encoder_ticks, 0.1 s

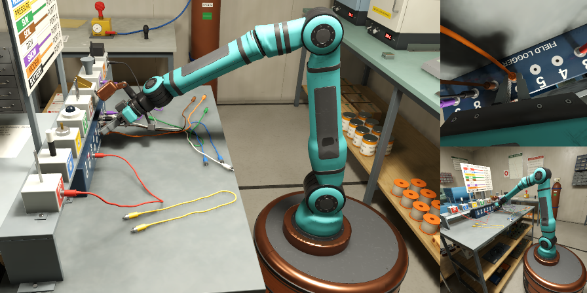R joints 11 6 114 69 17 -67, 838 -86 863, 81 12 -57, -3 98 17, 13. Base. Camera 594 1147 1521, -10 -86 -51, -99 10 4
2170,2114,3345,2834,2239,1283,13,0,0,2048

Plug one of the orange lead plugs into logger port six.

2170,2113,3346,2835,2240,1281,0,0,0,2048
